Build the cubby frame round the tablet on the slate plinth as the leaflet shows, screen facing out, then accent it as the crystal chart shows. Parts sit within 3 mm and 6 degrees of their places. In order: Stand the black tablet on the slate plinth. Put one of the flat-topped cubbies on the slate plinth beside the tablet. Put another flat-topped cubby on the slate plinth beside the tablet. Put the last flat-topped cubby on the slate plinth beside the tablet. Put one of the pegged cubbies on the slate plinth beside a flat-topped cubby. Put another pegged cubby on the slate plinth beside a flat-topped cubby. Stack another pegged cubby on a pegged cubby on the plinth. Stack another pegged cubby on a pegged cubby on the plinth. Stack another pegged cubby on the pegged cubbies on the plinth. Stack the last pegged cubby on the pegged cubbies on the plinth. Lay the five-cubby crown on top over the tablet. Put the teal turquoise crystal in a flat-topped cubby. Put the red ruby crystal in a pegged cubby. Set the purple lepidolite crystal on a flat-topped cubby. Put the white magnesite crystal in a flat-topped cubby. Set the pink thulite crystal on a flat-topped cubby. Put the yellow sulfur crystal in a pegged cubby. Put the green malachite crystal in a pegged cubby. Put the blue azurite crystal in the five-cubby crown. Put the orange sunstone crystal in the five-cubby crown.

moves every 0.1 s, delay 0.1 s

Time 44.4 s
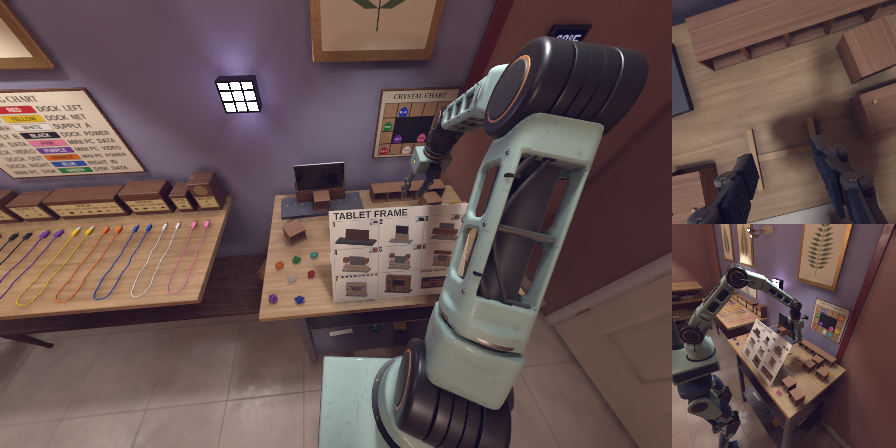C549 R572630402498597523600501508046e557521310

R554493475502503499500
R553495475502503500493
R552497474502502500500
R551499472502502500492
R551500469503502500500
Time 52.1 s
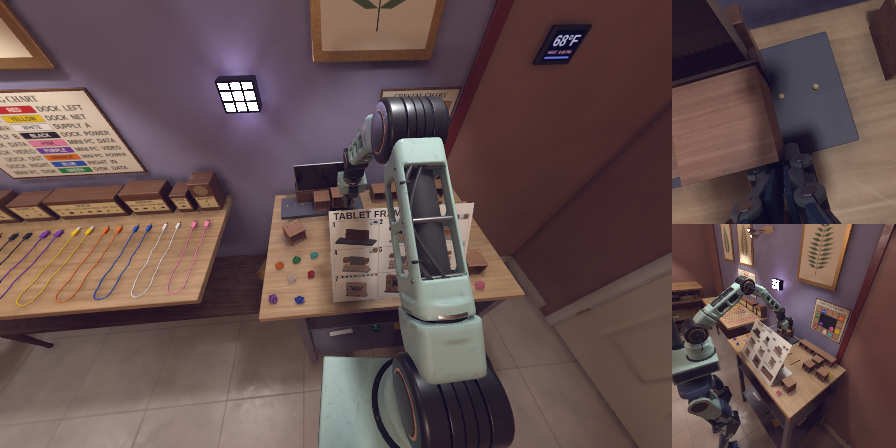C549 R513660420496595531599499514002e527539330

hold
hold
R498502501
R495504502
R494505502
R496505502
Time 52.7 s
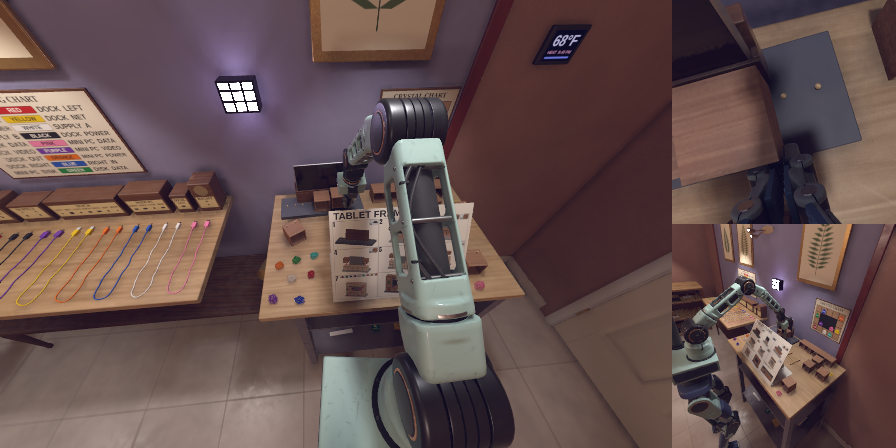C549 R512661421496595531599500514002e527540331

R498505501
R500505500
R500504500
R500504500
R500506500
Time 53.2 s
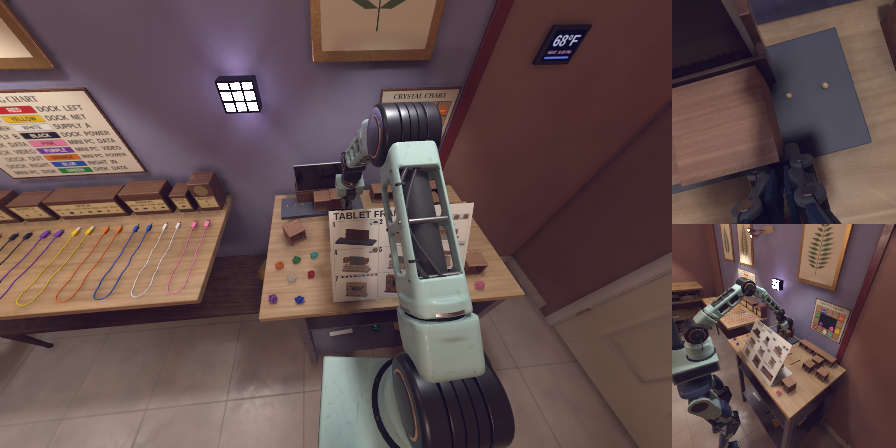C548 R511663421496595532599500514002e526542332

R500506501
hold
hold
R500497500498499500500
R500493499497499500500
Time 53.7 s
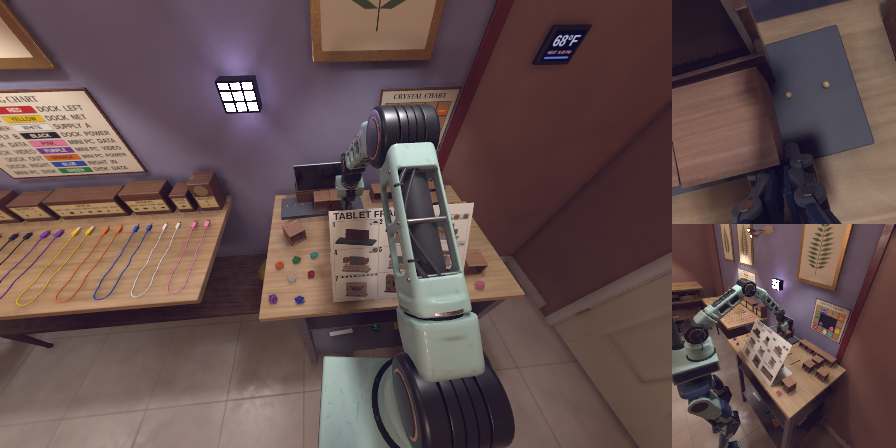C548 R511665421496595531599500514002e526543332

R500492499497499500500
R500494499498500499500
R500499501499500499500
R500503501
R500505500
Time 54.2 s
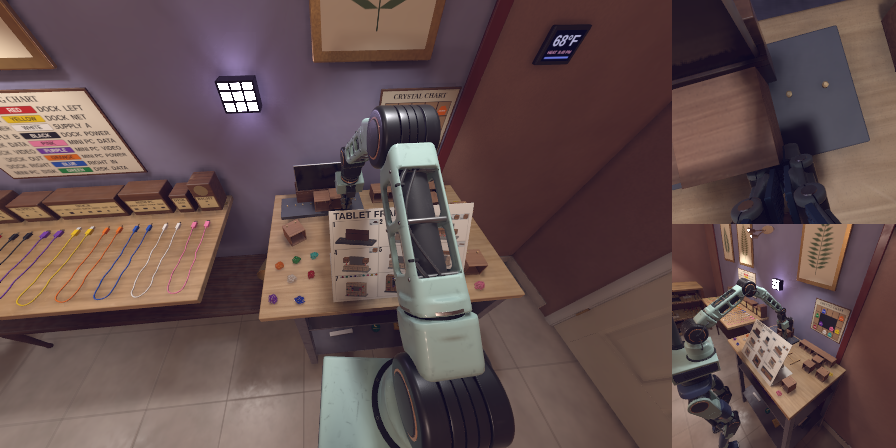C549 R511663421497596527599499515002e526544333

R500505500
R499506500
R500505501
R500503501
hold
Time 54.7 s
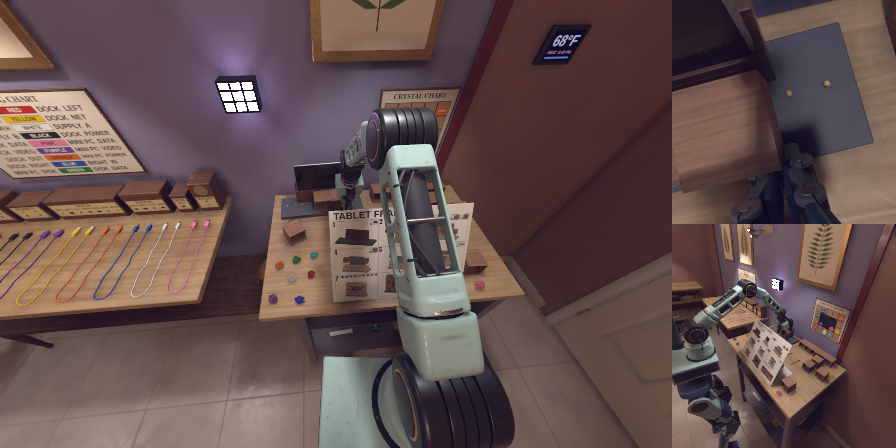C548 R511665421497596527599499515003e526545333

hold
R500498500498500500500
R500495500496500500500
R500493500496500500500
R500493500496499500500
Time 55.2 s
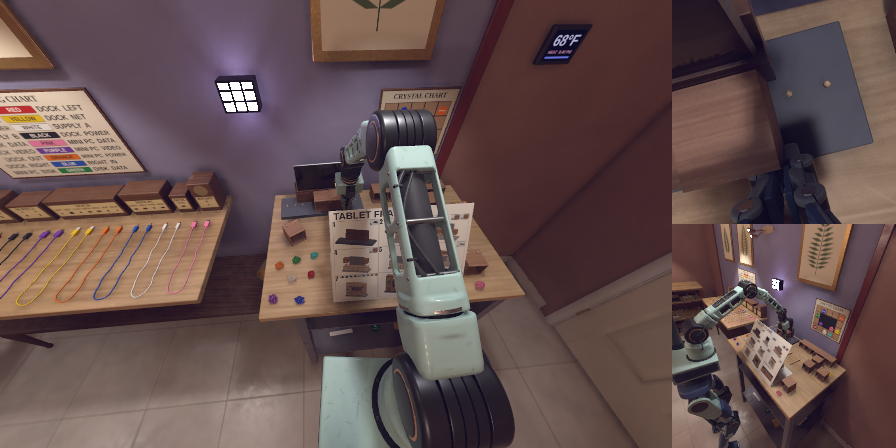C549 R511663421497597523599500515002e526546334

hold
R500501501
R500503501
R499503501
R499502501
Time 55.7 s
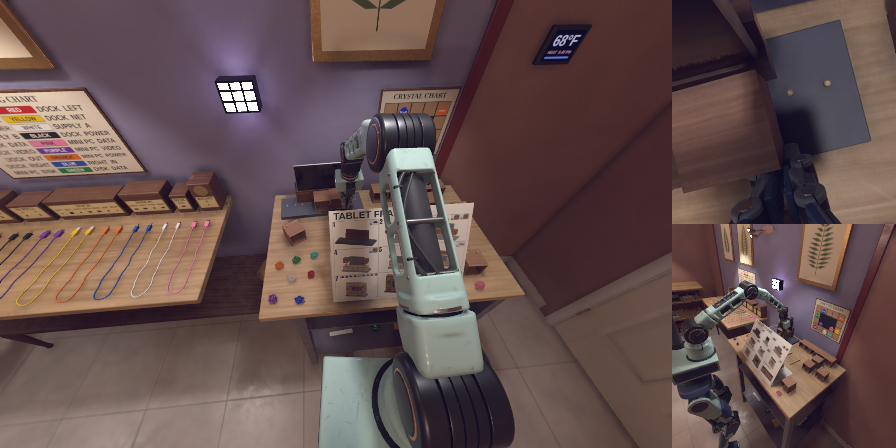C548 R511663422497598520599500515002e526547335

R499502501
R499502500
R499501499
R500501498
hold
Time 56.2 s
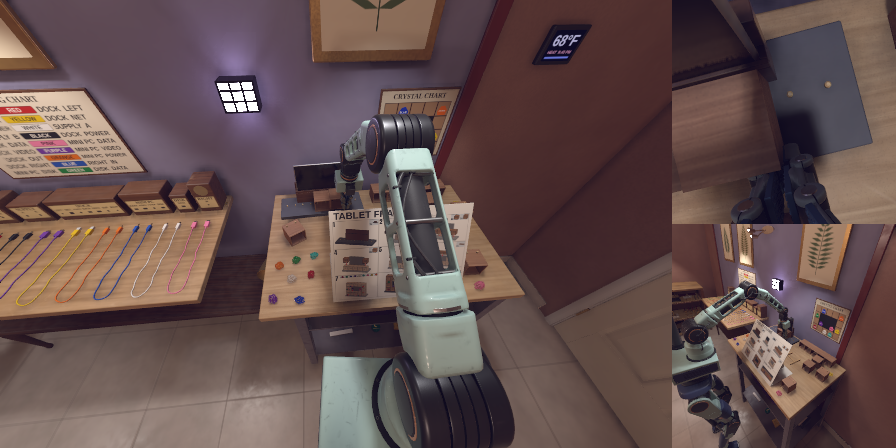C549 R511663422497598521599500515002e526547335

R501501499
R501502500499500499500
R501502501
R500502502
R499501501
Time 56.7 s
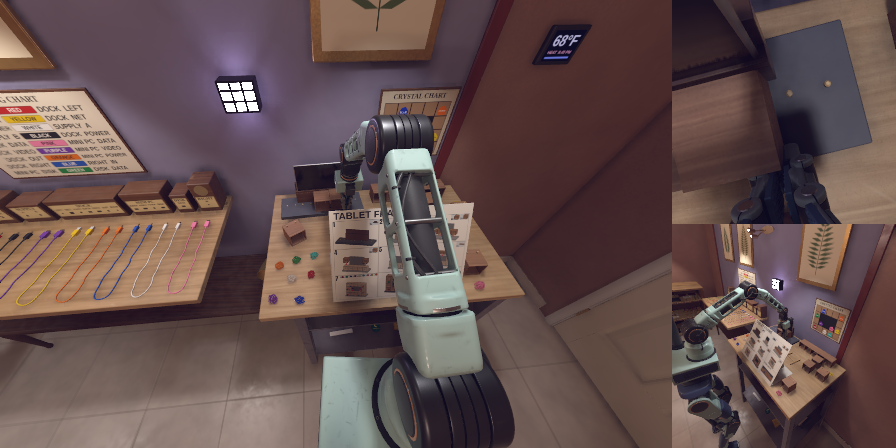C548 R511664422498598520599499515002e526548335

hold
R499501500
R500503499
hold
hold
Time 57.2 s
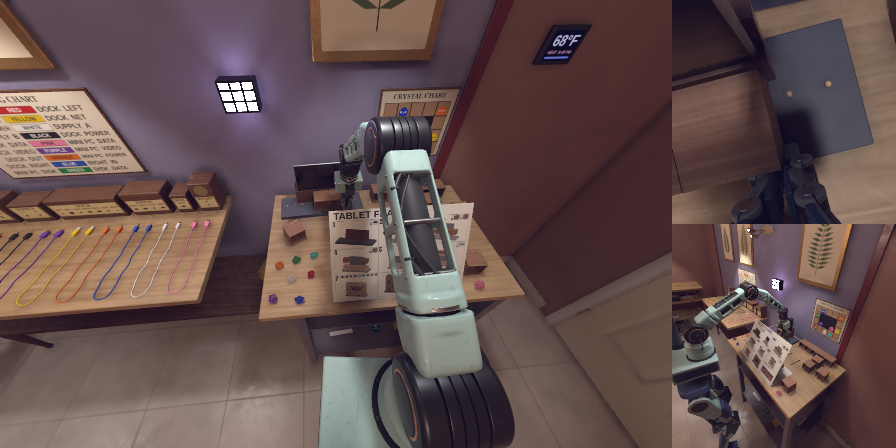C548 R511665422498598521599499515002e526548335

R500502500499500500515
hold
hold
hold
R500498499
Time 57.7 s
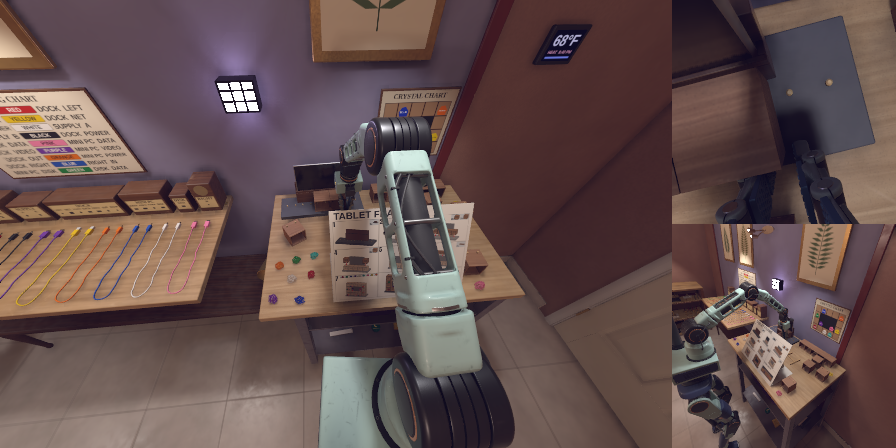C549 R511665422498598520599499515021e526549336

R500492498
R500484497
R502476496
R505472495
R513473496500500500500
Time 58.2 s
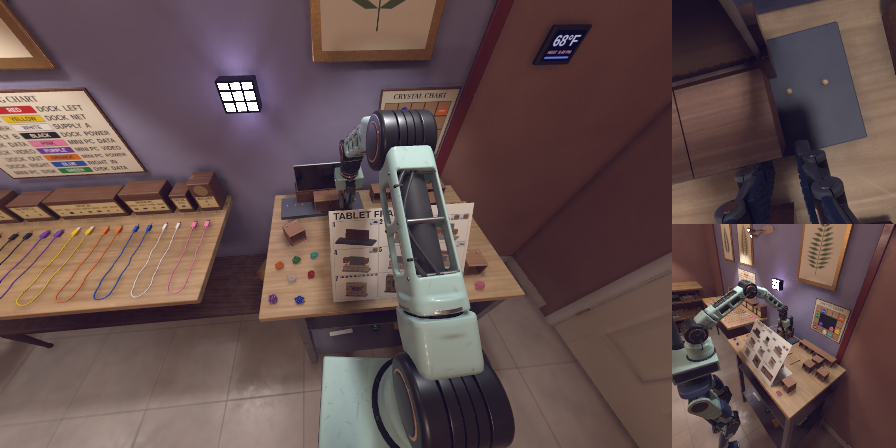C549 R511657420498598520599499515021e527542332

R523477498500500500507
R536483500500499500500
R547487503500499501513
R554492505501499501500
R557494506501499500514
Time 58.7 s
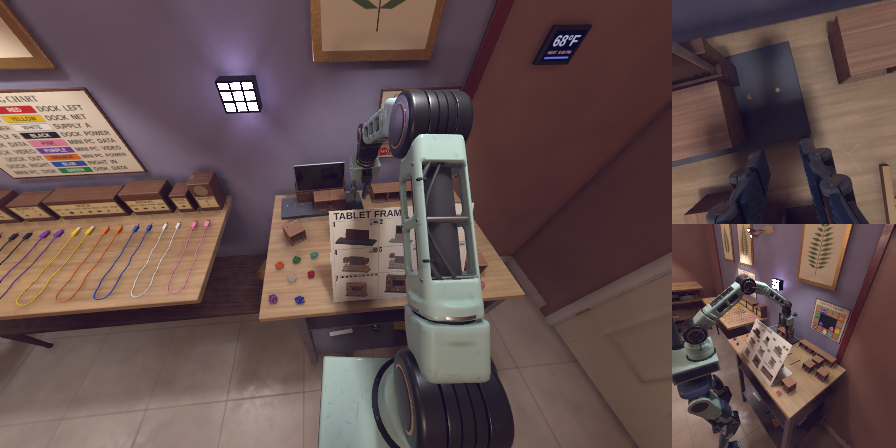C548 R529647421497598521599500516037e539537329

R558497506501498500500
R558499506501498500514
R559500506
R559501505500499500513
R558503505501499500500
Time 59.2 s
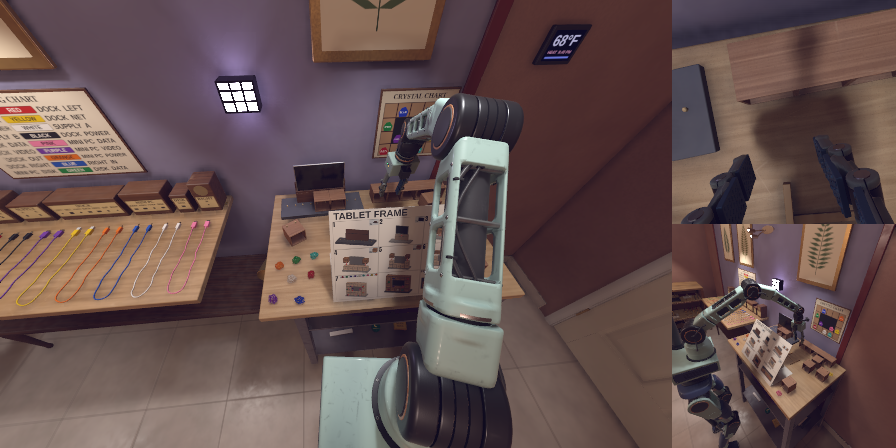C548 R561646424496597522598500519058e556542329

R559504506501499500513
R558505506501499500500
R557507506501499500509
R552509505501499500500
R544509504
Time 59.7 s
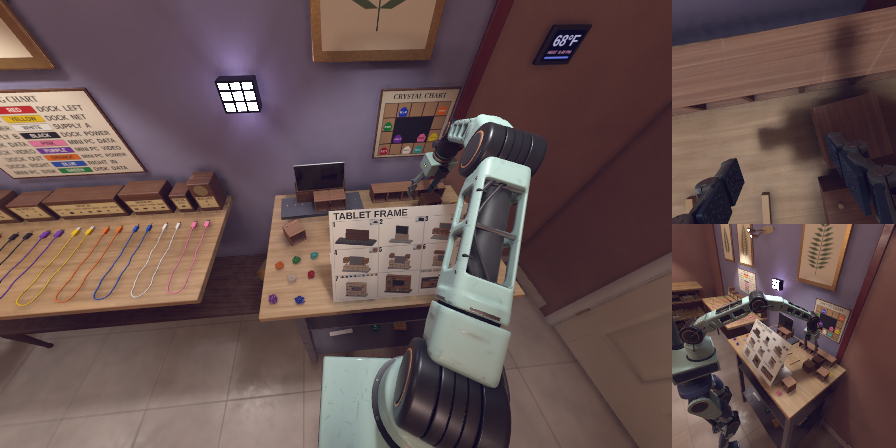C548 R593648427495597523598500521081e572556331

R531507503
R520505502501500499500
R509502502
R503501501
hold
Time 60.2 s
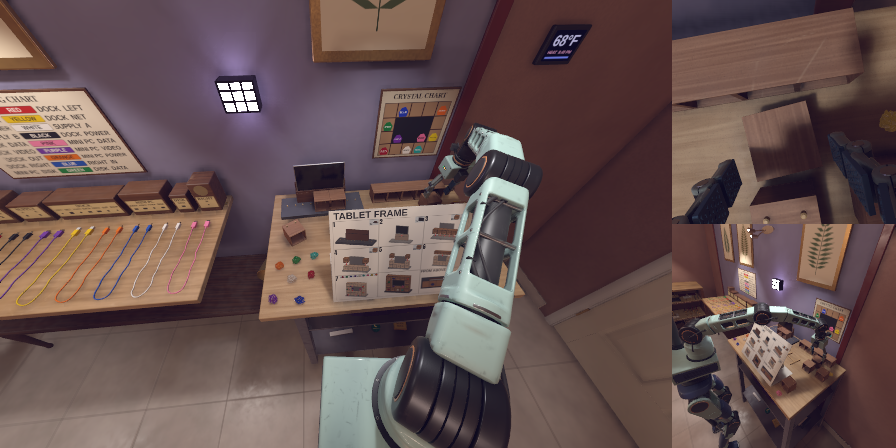C548 R605651428495597524598500522081e576564332

hold
R499506502
R498514504
R498520505
R498520505500501500500
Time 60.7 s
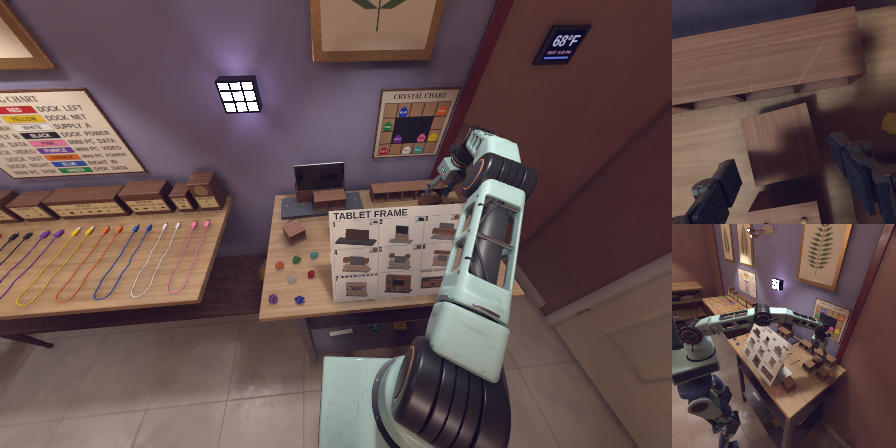C549 R605655429495597524598500522081e576568334

R499517504
R499513503
R500508502
R500505501
hold
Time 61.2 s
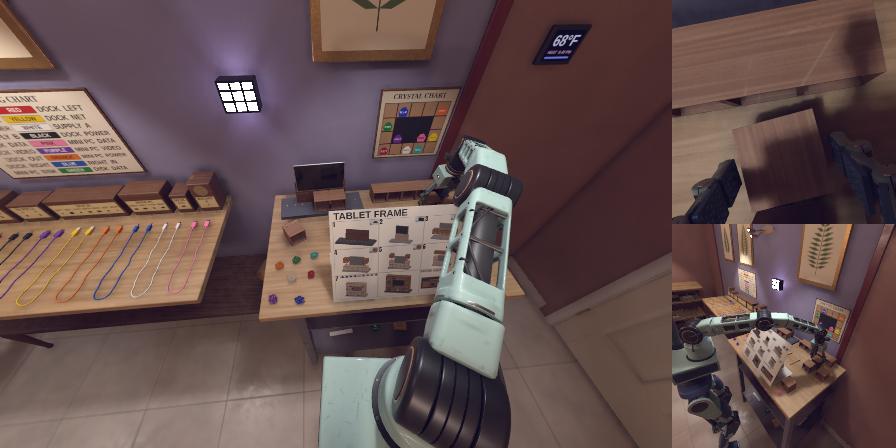C549 R604663431495597524598500521081e575574335

hold
R500500500500500500476
hold
hold
hold
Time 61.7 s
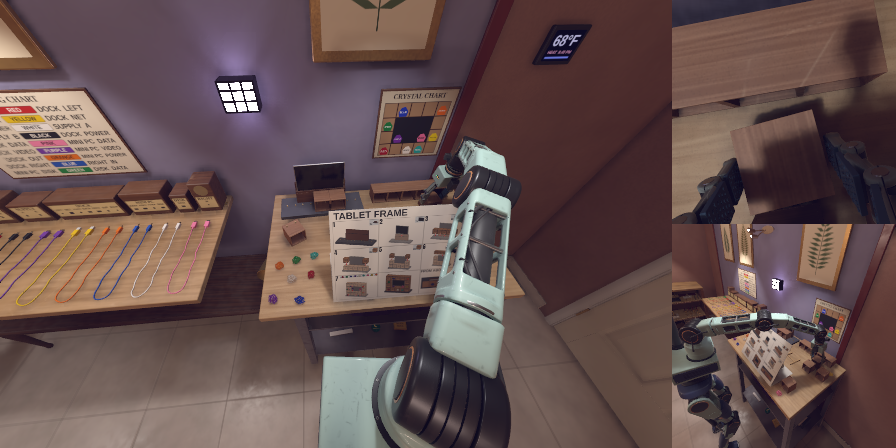C549 R604663431495597524598500521065e575574335

hold
hold
hold
R500501500500500500490
hold
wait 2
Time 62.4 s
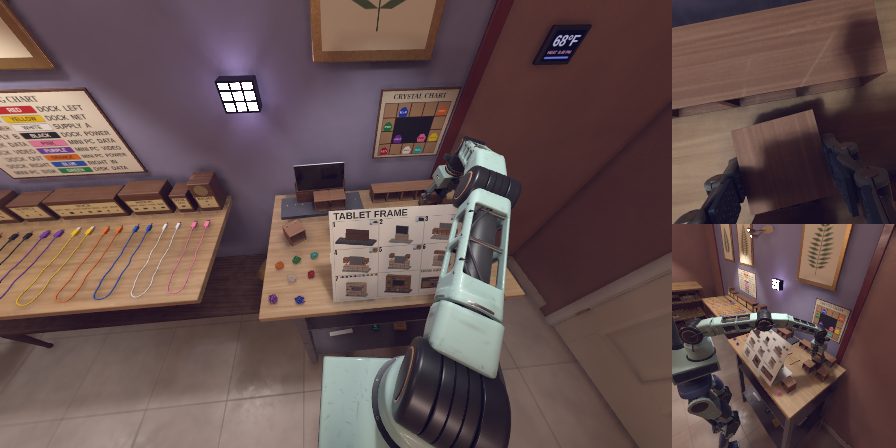C548 R604663431495597524598500521064e575574335

hold
R501490500500501500500
R503478500500503500500
R507465499500507500500
R512459495500511500500
R519455490500516500500
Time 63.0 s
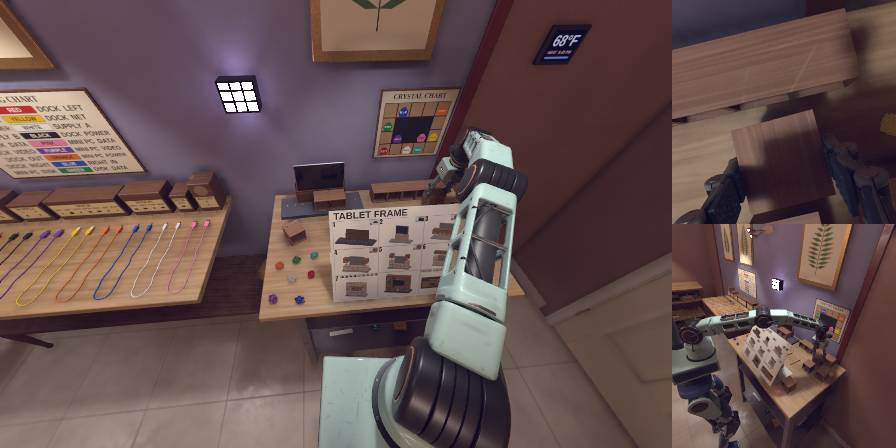C549 R606652431497597524599500513064e575570334

R525456483500520500500
R531464475500523501500
R535473467500524501500
R537485461499525500500
R536494458499525500500
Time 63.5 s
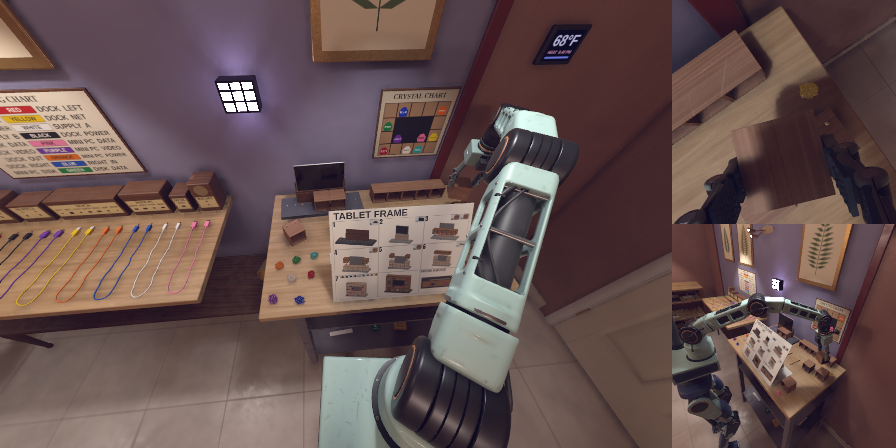C548 R624633415508597523595500468064e577548324

R533507457500525500500
R529517458500524500500
R520528463499521500500
R511536471499518500500
R501539481499513499500
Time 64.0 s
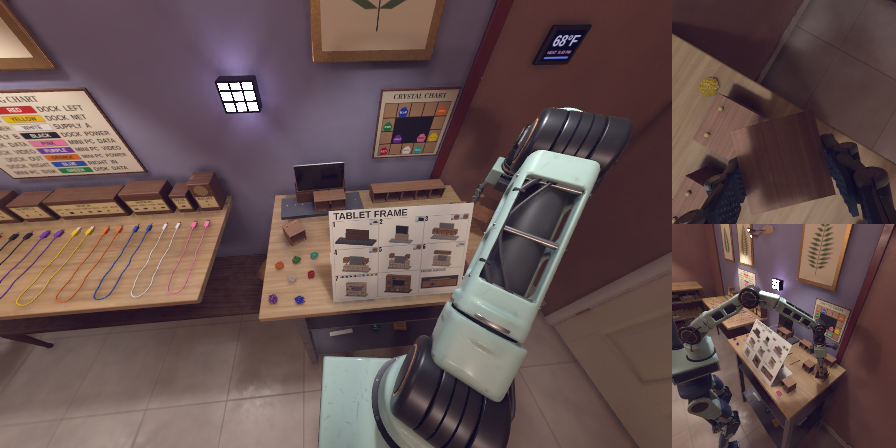C548 R638644395516597518573501432064e577540318

R493537490499507499500
R490528497500503500500
R492518501
R495508502500500500500
hold
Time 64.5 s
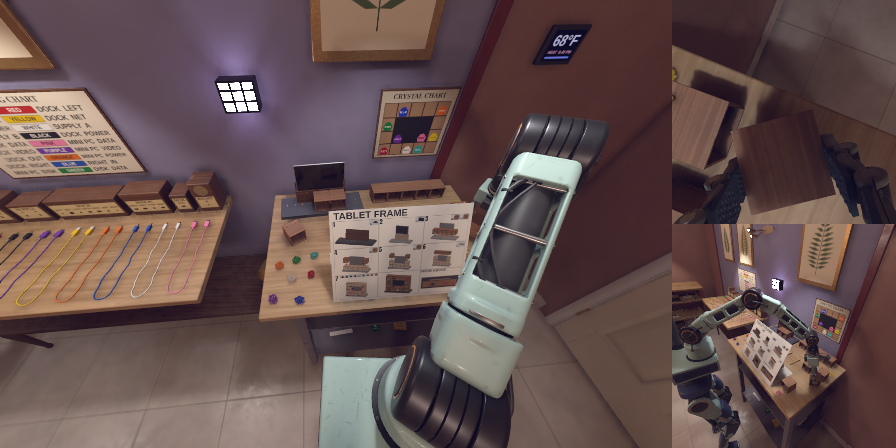C548 R634657392518597517568500427064e575543322

hold
hold
R500504500
R500509500
R500512500
R500512500
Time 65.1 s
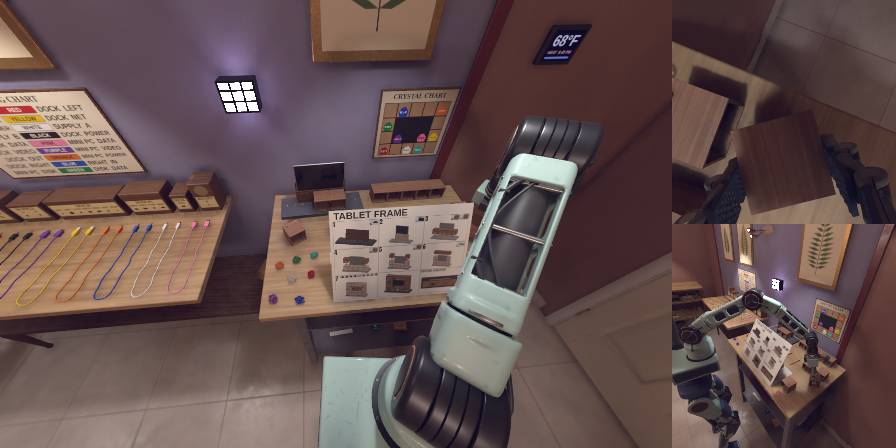C549 R634660392518597516568500427064e576545322

R500509500
R500507500
hold
hold
R500501500500500500514
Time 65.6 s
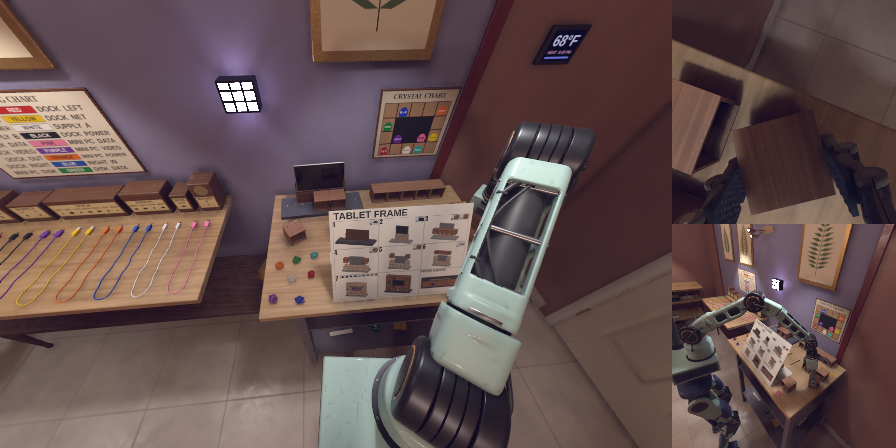C548 R634663392518597517568500427064e577546323

hold
hold
hold
R500498500
R499491498
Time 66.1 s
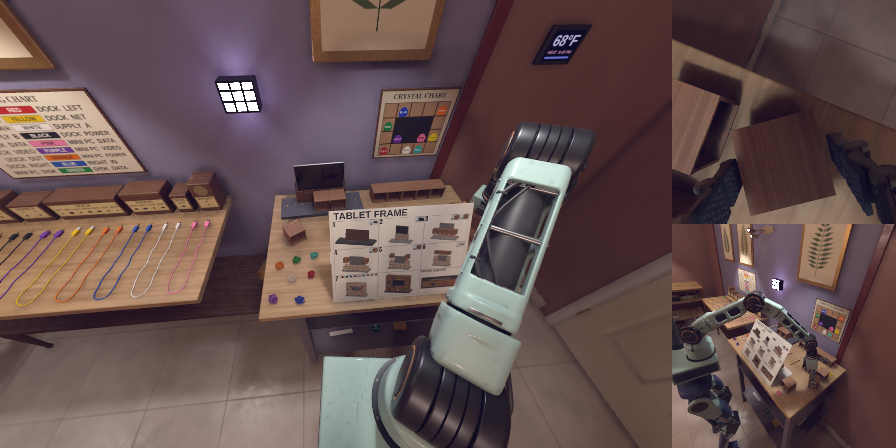C549 R634663392518597517568500427078e576546323

R497483497500499500500
R496476496500496500500
R497471495500492500493
R499471493500484500500
R502472493501477500484
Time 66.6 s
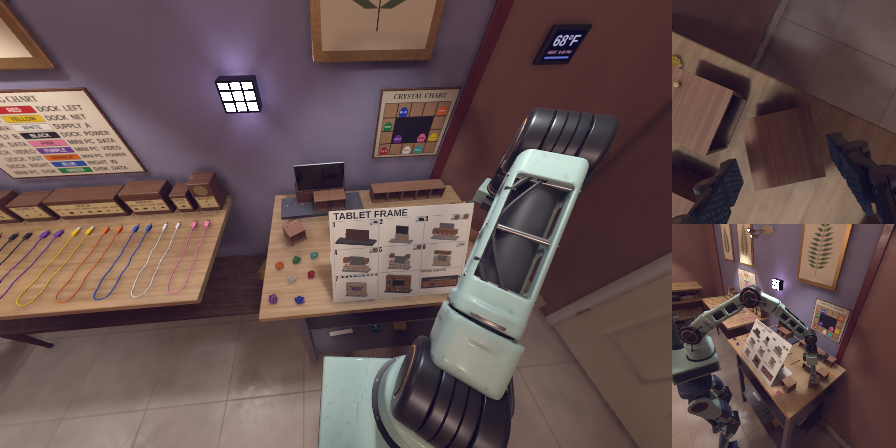C549 R633652390517597519575500434073e576537316

R504477492501471500500
R505482490501468499485
R507488488501467500500
R508493486501465500486
R509501486502465500500
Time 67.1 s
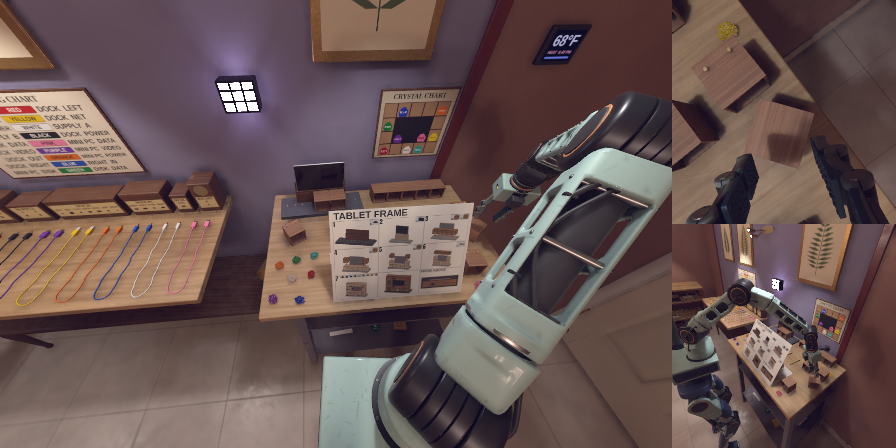C548 R635641385504596526599500485049e588533303

R508508487502466500486
R507514488501466501500
R505517490501467501485
R504521492502469501500
R503521493502473501500
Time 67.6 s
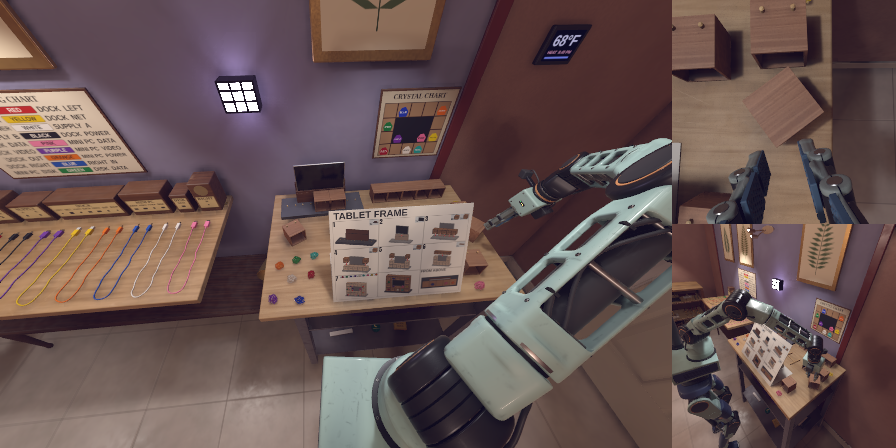C549 R639647378486596526588500547021e602545296

R502518495501481500500
R501513497500488500500
R500506499500494500500
R501502500
hold
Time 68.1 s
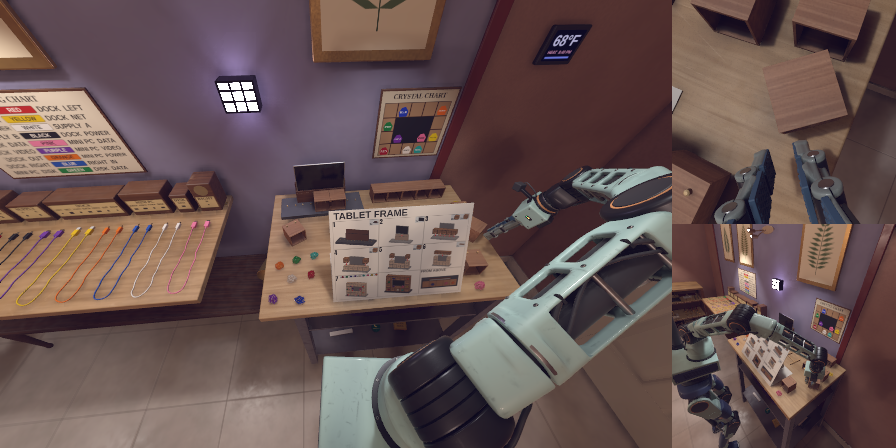C549 R639654377478595523573500569020e606552297

R500500500
R499501501
R498508502
R497517504
R496524506
R495526507
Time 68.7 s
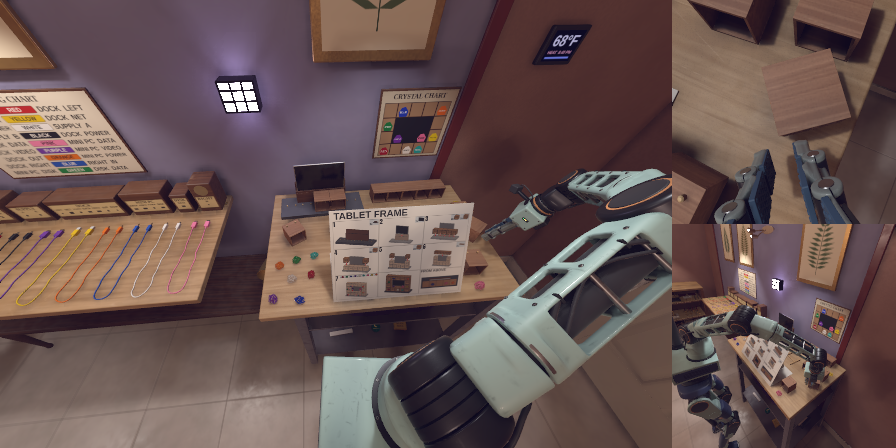C548 R639659378479595523573500568021e607555299

R495523506
R496518505
R498511503
R499506502
hold
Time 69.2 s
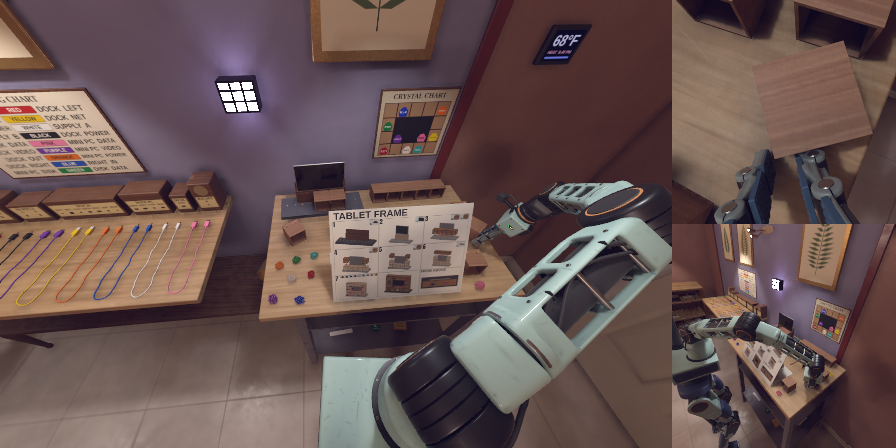C549 R637669381479595523573500568020e607560302

hold
R500500499500500500479
hold
R500501500
hold
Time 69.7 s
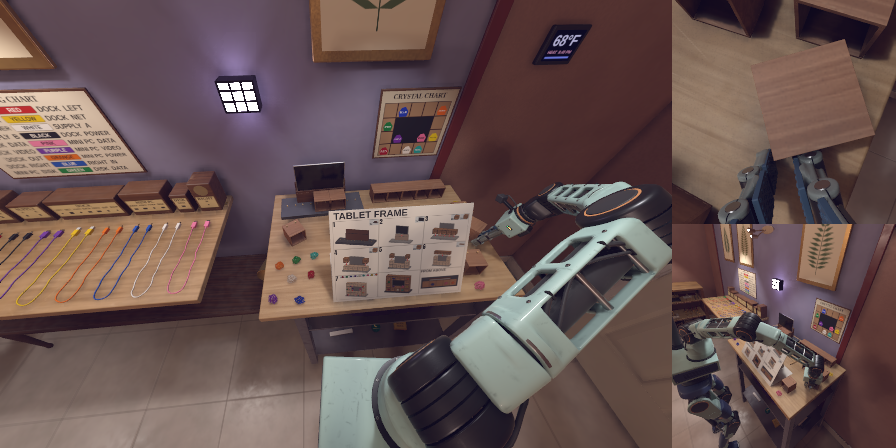C548 R636669380479595523573500568006e607560302

hold
hold
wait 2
R497490500
R494479501
R488466501e492475492
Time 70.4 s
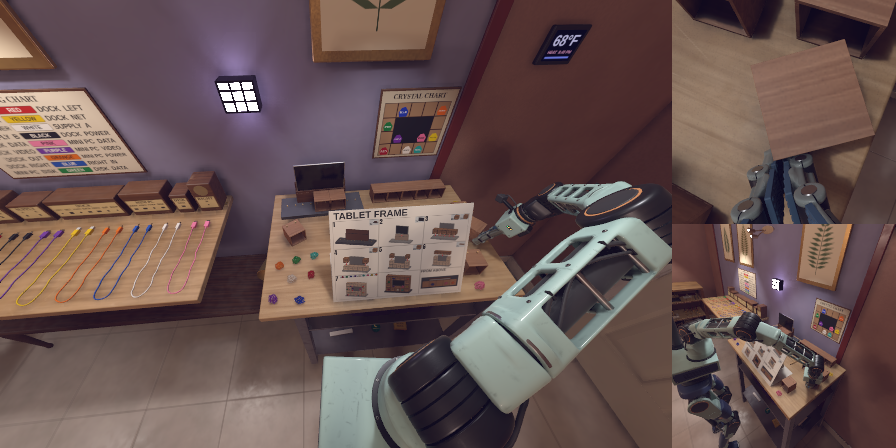C549 R636667380479595523573500568002e606557301

R480459501e489468490
R473455501
R465454502500501500500
R460456503
R457458503499502501500
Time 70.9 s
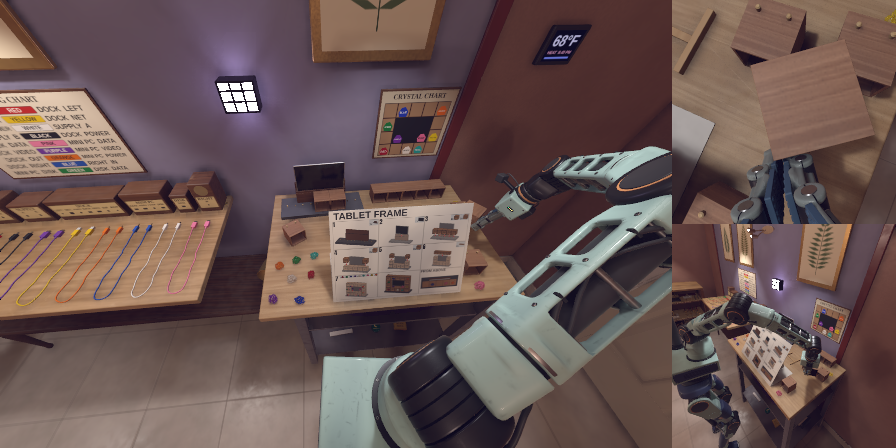C549 R622644381480595523574499567002e596536295

R455463504499504501500
R451466505500505501500
R449470506500505501500
R447473506500505501500
R445478507500505501500
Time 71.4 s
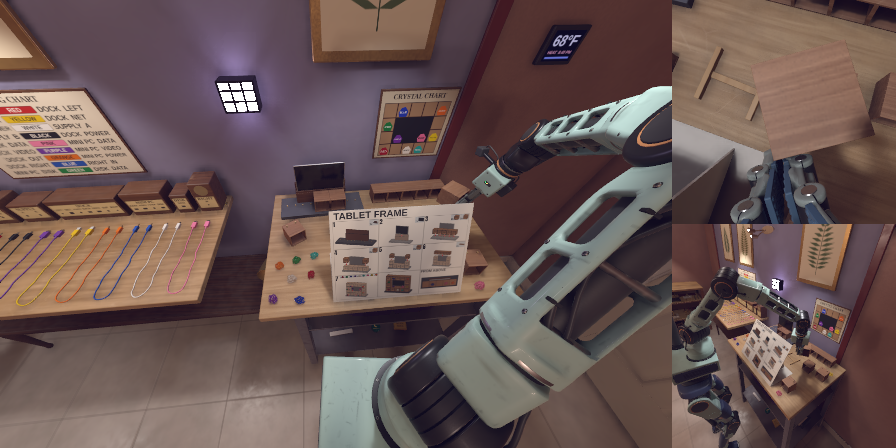C548 R596625384482595525579499561002e579519292

R444482507500506501500
R442485507500506500500
R442488507500506500500
R442491508500506501500
R442494509500506501500
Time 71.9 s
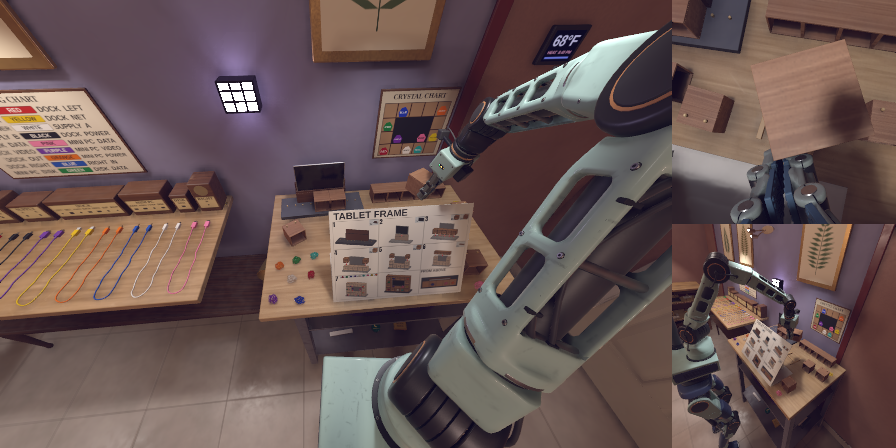C548 R565617387485595527586499552002e561511291

R441498509500505501500
R441500509500505500500
R441503509500506500500
R441505510500506501500
R443507509500506501500
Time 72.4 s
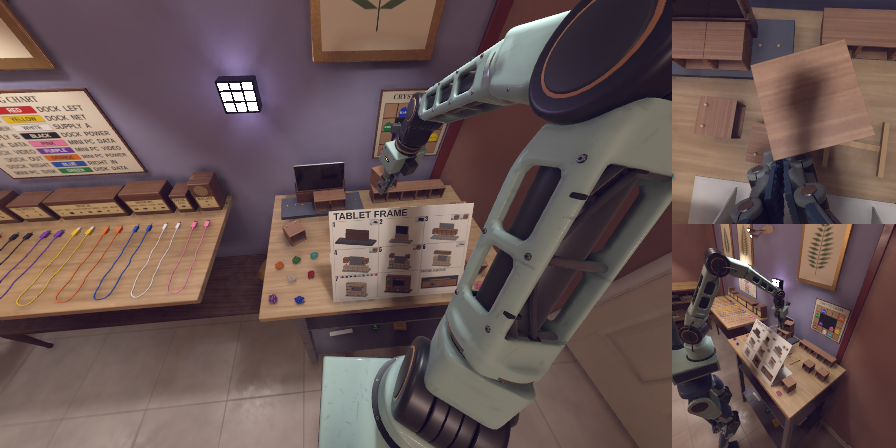C548 R532617392488595528591500542002e548510296

R443509510500506500500
R442512511500506500500
R443514511501506500500
R444516511501506500500
R444518511501506501500
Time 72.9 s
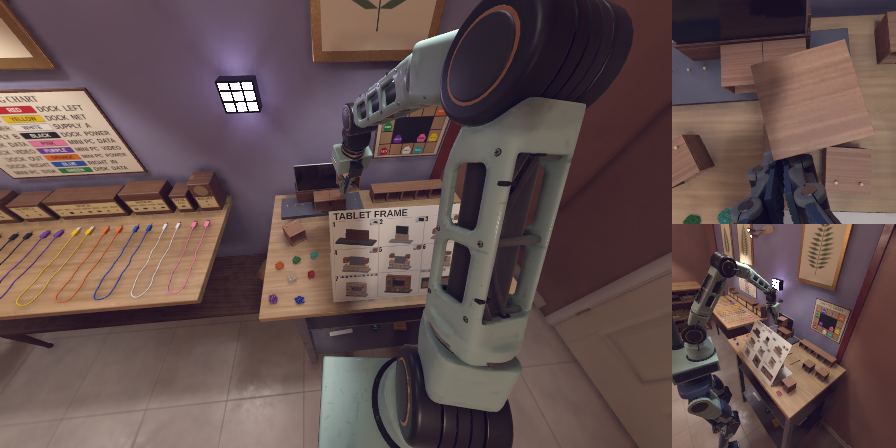C549 R504622397490595529595500532002e537514304

R446521512501506501500e470520522
R447524512501506500500e468523523
R450527513500506500500
R452531513500506501500
R459536515501505501500
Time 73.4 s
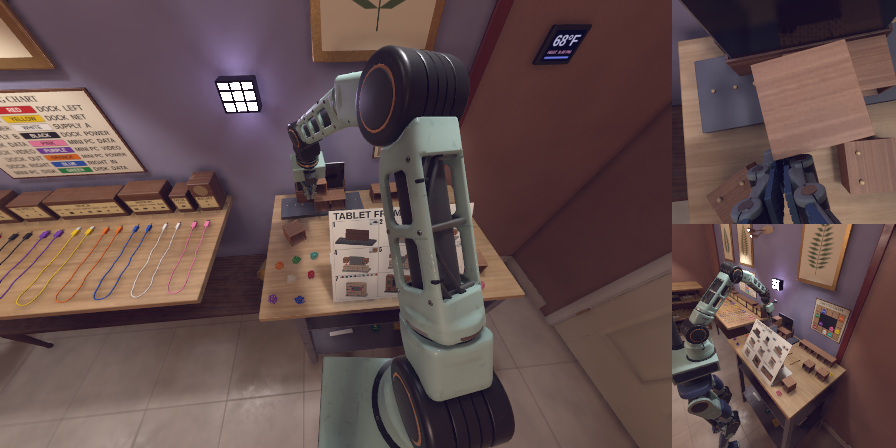C548 R472636404494595529598500520002e515529319

R466540516501504500500
R479540515501503500500
R491538514
R500528510
R505518507501500501500
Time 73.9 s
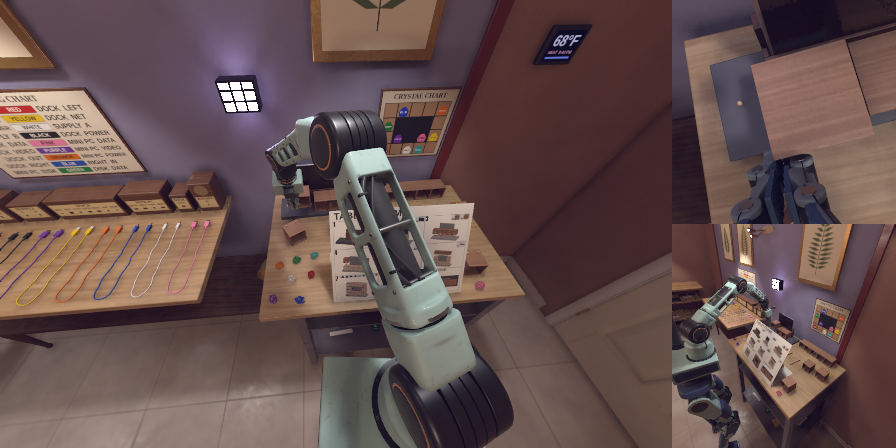C549 R459657412496595530599499514002e504546328

R505508503
hold
hold
hold
R503502502
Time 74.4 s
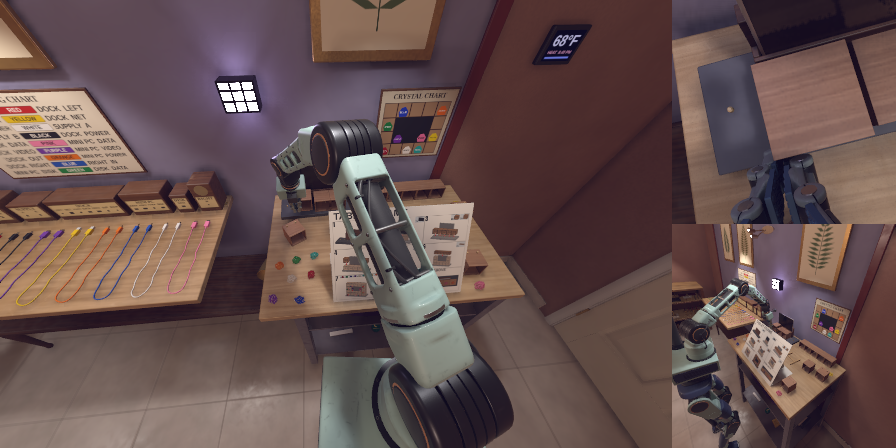C549 R460660413495595531599500514002e504547329

R506504503
R506505503
R504505502
R502505501
R501504501
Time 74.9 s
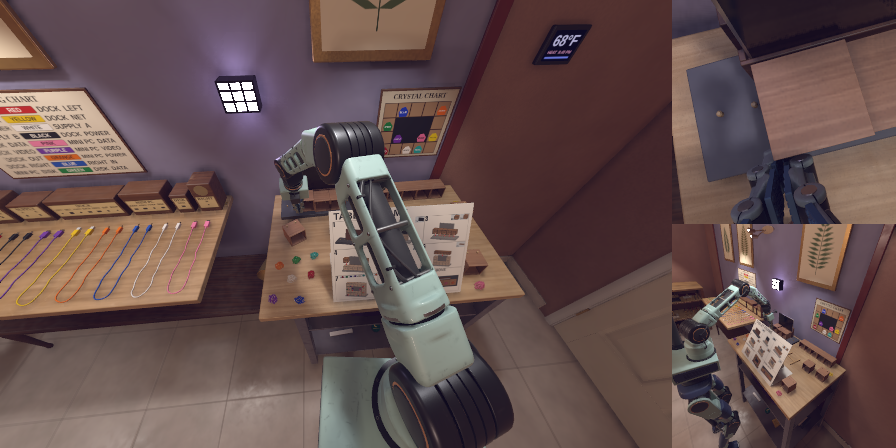C549 R463663414495595531599500515002e505549330

R500504500
R500505500
R500505500
R500504500
hold
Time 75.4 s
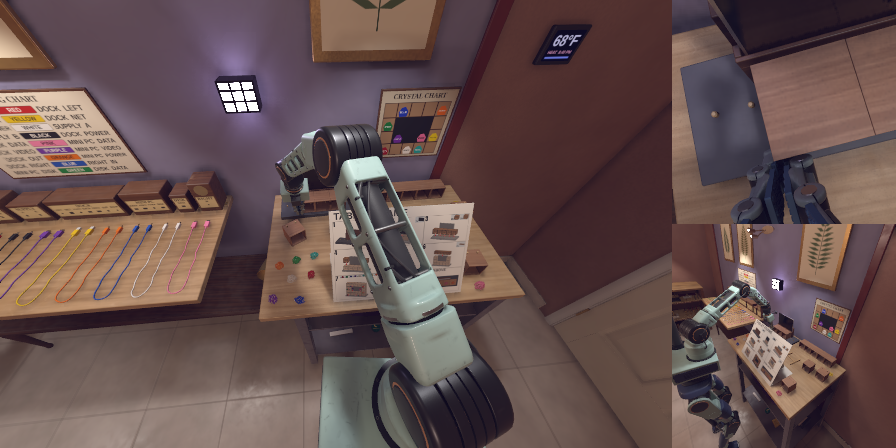C548 R463665415495595531599500515002e505550331

hold
R500502500500500500515
hold
hold
hold
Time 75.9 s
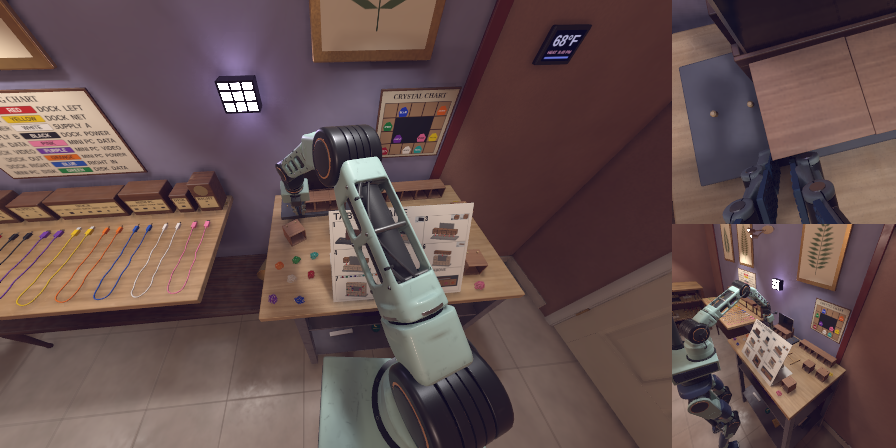C549 R463665414495595531599500515021e505550331

hold
hold
R500496498
R500489496
R501481494
R501475491
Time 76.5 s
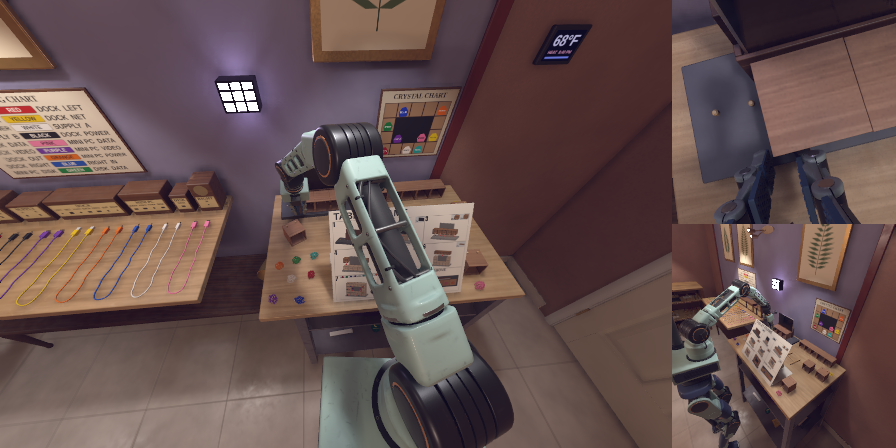C549 R463662413495595531599500515021e506546329

R501474486500498500500
R500475478500496500500
R500479469500492499500
R500485460499487499500
R499494452499483500500
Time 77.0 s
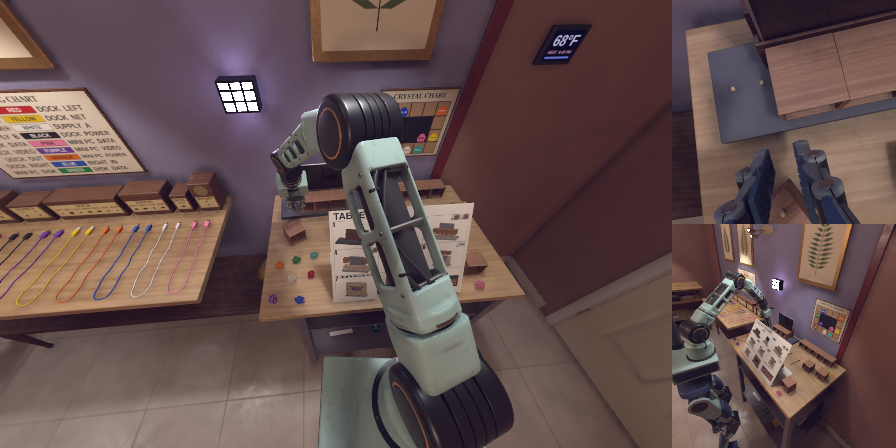C548 R463649401493595531597500524021e510531319

R498503447499481500500
R498509449499481499500
R498513456499484500500
R499514467499488500500
R499512478499493500500
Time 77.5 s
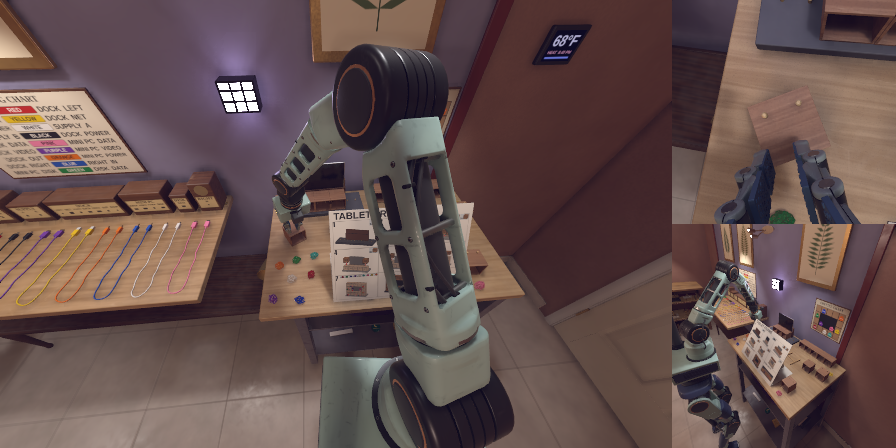C548 R462652376483595527585500553021e515522312

R498507487499496500500
R500503495
hold
hold
hold
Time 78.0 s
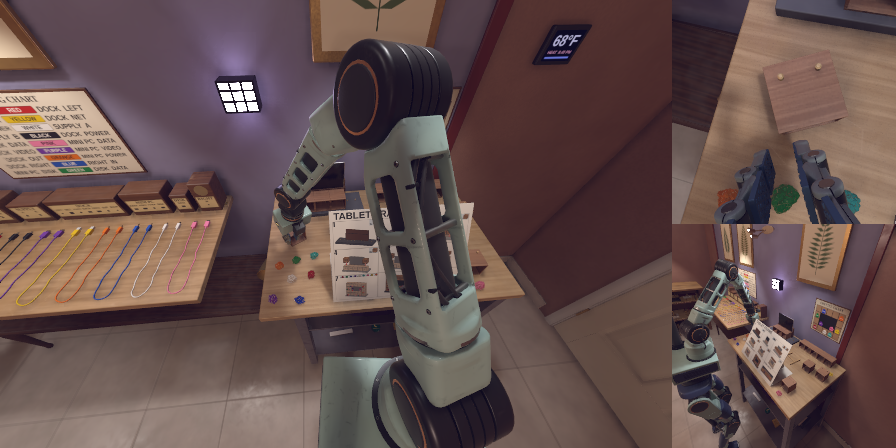C549 R462655371482595525582500558021e515522311

R498508502
R497517505
R497524507
R498525507
R497522506
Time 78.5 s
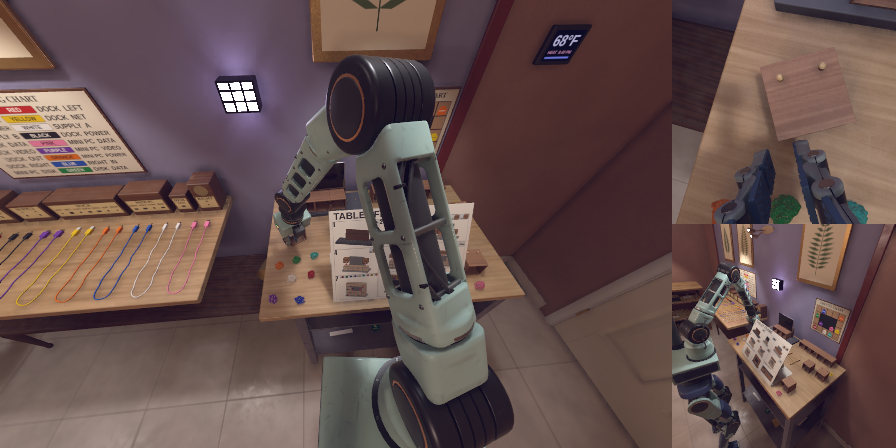C549 R461661373482595525582500558021e512526315

R497518505
R498511503
R499506501
hold
hold
